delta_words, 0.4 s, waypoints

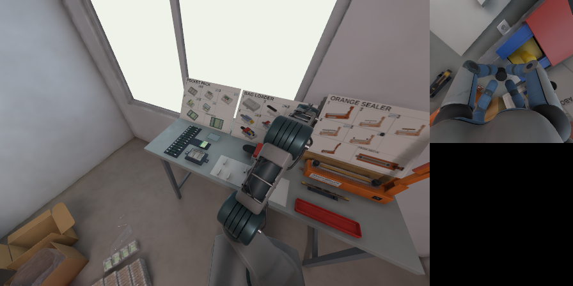R 371 599 492, 0 100 0, 39 0 92, 30, tips 0 -24 158, 25 0 158, 0 25 158, -25 0 157. Base. Camera 1521, 0 71 70, 100 0 0

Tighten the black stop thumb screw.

R left 1 up 1 ccw 55t500501500i500500500m500500500r501500500 B500500500
